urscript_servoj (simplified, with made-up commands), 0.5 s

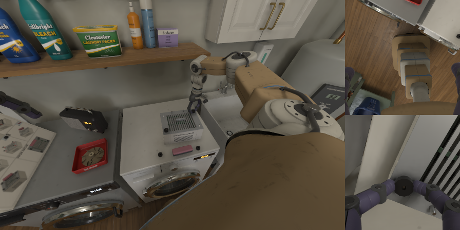R joints 92 60 -110 59 -74 10 11, 381 -569 127, -1 0 -100, 19 98 0, 20, tips 0 -17 145, 0 19 146. L joints 155 -10 -146 71 -37 80 -92, 398 96 485, 0 0 -100, 0 -100 0, 126, tips 0 75 146, 0 -74 147. Torso joints 623. Base. Head -45 44. Camera 72 -60 647, 51 -51 -70, -71 -71 0
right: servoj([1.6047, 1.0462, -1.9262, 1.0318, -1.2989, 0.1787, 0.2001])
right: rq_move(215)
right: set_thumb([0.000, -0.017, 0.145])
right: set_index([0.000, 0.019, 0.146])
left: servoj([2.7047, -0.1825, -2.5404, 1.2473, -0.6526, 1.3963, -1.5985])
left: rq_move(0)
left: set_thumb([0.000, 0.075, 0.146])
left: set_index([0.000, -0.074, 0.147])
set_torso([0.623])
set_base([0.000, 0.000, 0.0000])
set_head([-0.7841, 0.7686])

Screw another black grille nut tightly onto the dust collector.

right: servoj([1.5993, 1.0399, -1.9143, 1.0132, -1.3030, 0.1761, 1.3793])
right: rq_move(246)
right: set_thumb([0.000, -0.008, 0.142])
right: set_index([0.000, -0.002, 0.138])
left: servoj([2.7059, -0.1875, -2.5415, 1.2410, -0.6525, 1.4020, -1.5984])
